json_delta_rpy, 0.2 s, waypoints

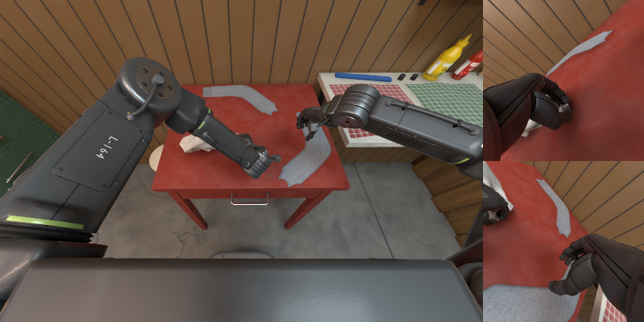R 505 -202 932, 0 0 -100, 97 26 0, 39, tips 13 13 105, 17 66 106, 3 65 105, -10 66 102, -23 68 92. L 524 -13 818, 33 9 -94, -91 -25 -34, 13, tips 13 -31 102, 18 -55 104, 4 -59 105, -10 -57 102, -23 -59 92. Base. Head 0 57. Camera 124 -2 1353, 54 0 -84, 0 -100 0

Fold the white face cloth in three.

{"right": {"position": {"x": 0.0, "y": -0.2, "z": -0.1}, "rotation": {"roll": -0.1, "pitch": 0.0, "yaw": 0.0}, "grip": 0.50, "thumb": {"thumb_x": 0.0, "thumb_y": -0.7, "thumb_z": 0.0}, "index": {"index_x": 0.0, "index_y": -0.7, "index_z": 0.0}, "ring": {"ring_x": 0.0, "ring_y": -0.1, "ring_z": 0.0}, "little": {"little_x": 0.0, "little_y": -0.1, "little_z": 0.0}}, "left": {"position": {"x": 2.9, "y": 0.1, "z": -1.7}, "grip": 0.08, "thumb": {"thumb_x": 0.1, "thumb_y": -2.7, "thumb_z": -1.0}, "index": {"index_x": 0.0, "index_y": 2.6, "index_z": -0.3}, "middle": {"middle_x": 0.0, "middle_y": 4.0, "middle_z": -0.1}, "ring": {"ring_x": 0.0, "ring_y": 4.0, "ring_z": 0.0}, "little": {"little_x": 0.0, "little_y": 3.4, "little_z": 0.0}}, "base": {"forward": 0.1, "left": -0.1, "turn_left": 0.0}, "head": {"pan": 0.1, "tilt": 0.0}}
